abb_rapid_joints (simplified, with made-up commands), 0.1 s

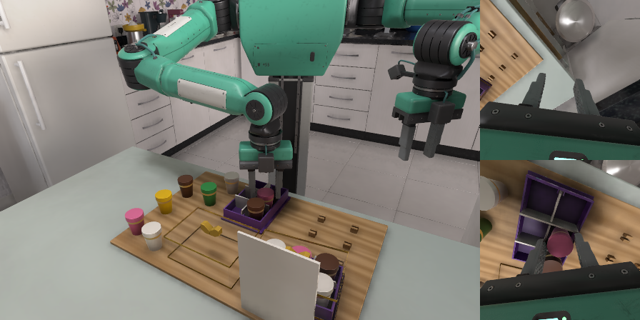R joints 75 18 -90 85 -104 84 -121, 608 -23 62, 1 0 -100, -15 99 0, 45. L joints 92 52 -97 103 89 -84 71, 585 280 170, 1 0 -100, -34 94 0, 45. Torso joints 670. Base. Camera 1206 45 469, -86 -18 -47, -18 98 -4
T_ROB_R: MoveAbsJ [75.3,18.5,-89.7,85.4,-104.1,84.0,-121.1], v10, fine, tool0;
T_ROB_R: g_MoveTo 45.0;
T_ROB_L: MoveAbsJ [92.0,52.0,-97.0,103.3,89.3,-84.3,71.0], v10, fine, tool0;
T_ROB_L: g_MoveTo 44.8;
Set_torso [670.4];
Set_base [0.0,0.0,0.0];

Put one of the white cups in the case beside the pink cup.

T_ROB_R: MoveAbsJ [75.8,18.7,-89.5,85.8,-103.7,84.4,-121.0], v20, fine, tool0;
T_ROB_R: g_MoveTo 53.0;
Set_base [0.1,0.0,0.0];
